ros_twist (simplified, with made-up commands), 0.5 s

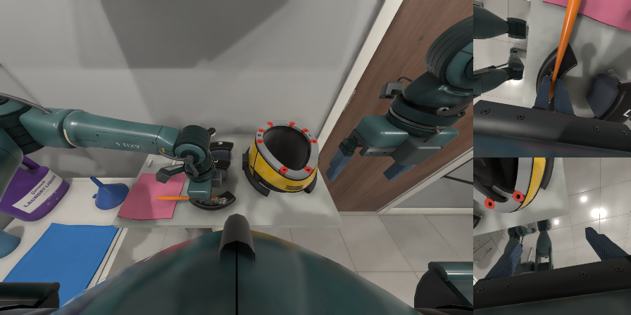R 302 -252 225, 0 0 -100, 0 -100 0, 110. L 339 83 60, 0 -1 -100, 100 -1 0, 10. Base. Head 0 47. Camera 109 0 478, 68 0 -73, 0 -100 0

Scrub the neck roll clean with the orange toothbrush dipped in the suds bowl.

right_twist: {linear: {x: 0.000, y: 0.000, z: 0.000}, angular: {x: 0.00, y: 0.00, z: 0.00}}
right_gripper: {position: 0.110}
left_twist: {linear: {x: -0.002, y: -0.024, z: 0.000}, angular: {x: 0.00, y: 0.00, z: 0.00}}
left_gripper: {position: 0.000}
cmd_vel: {linear: {x: 0.000, y: 0.000}, angular: {z: 0.000}}
head: {pan: 0.00, tilt: 0.00}
